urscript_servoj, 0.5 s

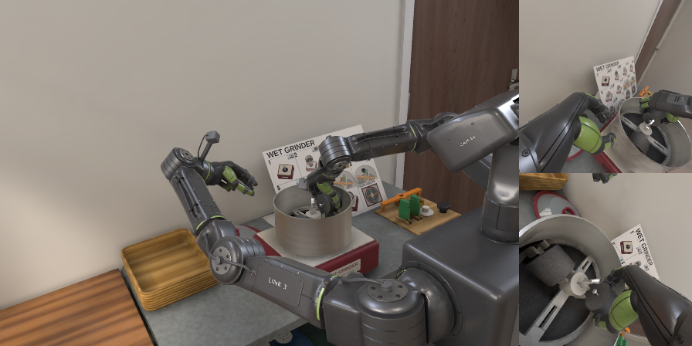R joints 108 15 -96 91 66 -96 64, 538 -58 193, -1 -38 -92, 100 4 -2, 51, tips 15 12 124, 23 78 125, 6 79 125, -10 43 56, -22 41 51. L joints 82 20 -26 40 88 -94 2, 618 138 263, -40 -62 -67, -84 54 1, 26, tips 15 -26 124, 24 -67 125, 6 -68 125, -10 -40 66, -21 -39 59. Torso joints 314. Base. Camera -290 590 748, 81 -43 -40, -50 -86 -8
servoj([1.8829, 0.2569, -1.6775, 1.5878, 1.1579, -1.6673, 1.1116]) # right
rq_move(120) # right
set_thumb([0.015, 0.012, 0.124]) # right
set_index([0.023, 0.078, 0.125]) # right
set_middle([0.006, 0.079, 0.125]) # right
set_ring([-0.010, 0.043, 0.056]) # right
set_little([-0.022, 0.041, 0.051]) # right
servoj([1.4290, 0.3418, -0.4610, 0.7068, 1.5314, -1.6380, 0.0331]) # left
rq_move(185) # left
set_thumb([0.015, -0.026, 0.124]) # left
set_index([0.024, -0.067, 0.125]) # left
set_middle([0.006, -0.068, 0.125]) # left
set_ring([-0.010, -0.040, 0.066]) # left
set_little([-0.021, -0.039, 0.059]) # left
set_torso([0.314])
set_base([0.000, 0.000, 0.0000])

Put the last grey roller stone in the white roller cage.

servoj([1.8377, 0.2591, -1.7097, 1.6133, 1.1176, -1.6413, 1.1556]) # right
rq_move(159) # right
set_thumb([0.018, 0.057, 0.110]) # right
set_index([0.021, 0.054, 0.119]) # right
set_middle([0.005, 0.055, 0.118]) # right
set_ring([-0.010, 0.044, 0.055]) # right
set_little([-0.021, 0.041, 0.051]) # right
servoj([1.4301, 0.3421, -0.4607, 0.7075, 1.5317, -1.6386, 0.0343]) # left
set_index([0.024, -0.068, 0.126]) # left
set_base([0.000, 0.000, 0.0002])
